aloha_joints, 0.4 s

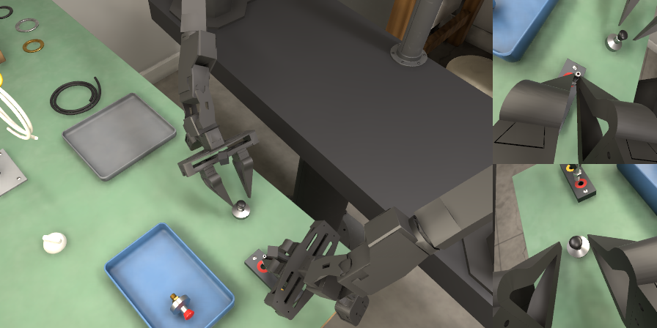R joints 53 42 80 53 28 107, 374 74 40, 7 70 -71, 100 -8 1, 35. L joints 22 19 119 65 37 80, 410 210 43, 11 -63 -77, -94 -31 12, 5. Camera 626 416 706, -37 -47 -80, -79 61 1
[0.381, 0.332, 2.084, 1.126, 0.645, 1.396, 0.07, 0.927, 0.736, 1.390, 0.917, 0.485, 1.859, 0.53]

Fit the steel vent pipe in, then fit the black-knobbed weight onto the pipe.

[0.385, 0.341, 2.080, 1.126, 0.643, 1.398, 0.00, 0.927, 0.762, 1.378, 0.939, 0.473, 1.838, 0.48]
